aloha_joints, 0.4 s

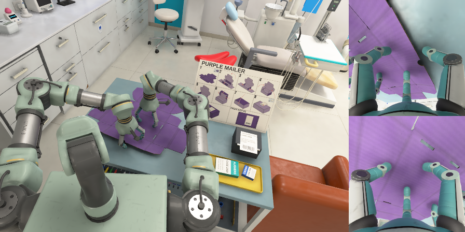R joints 95 9 -104 57 -107 97 42, 613 -58 17, -1 1 -100, -91 41 1, 76, tips 0 -46 146, 39 23 147, -39 23 147. L joints 101 18 -106 107 -116 84 -140, 474 20 28, 14 -7 -99, -90 41 -16, 75, tips 0 46 147, 39 -23 147, -39 -23 147. Torso joints 323. Base. Camera -175 -110 809, 72 -7 -69, -1 -100 9
[1.767, 0.315, -1.847, 1.860, -2.021, 1.474, -2.448, 0.53, 0.000, 0.046, 0.147, 0.039, -0.023, 0.147, -0.039, -0.023, 0.147, 1.656, 0.149, -1.822, 1.000, -1.876, 1.700, 0.732, 0.53, 0.000, -0.046, 0.146, 0.039, 0.023, 0.147, -0.039, 0.023, 0.147, 0.323, 0.000, 0.000, 0.000]

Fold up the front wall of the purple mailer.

[1.763, 0.290, -1.847, 1.781, -1.997, 1.470, -2.504, 0.53, 0.000, 0.046, 0.147, 0.040, -0.023, 0.147, -0.040, -0.023, 0.147, 1.628, 0.151, -1.826, 1.015, -1.894, 1.664, 0.764, 0.60, 0.000, -0.046, 0.146, 0.044, 0.027, 0.149, -0.047, 0.026, 0.149, 0.323, 0.000, 0.000, 0.000]
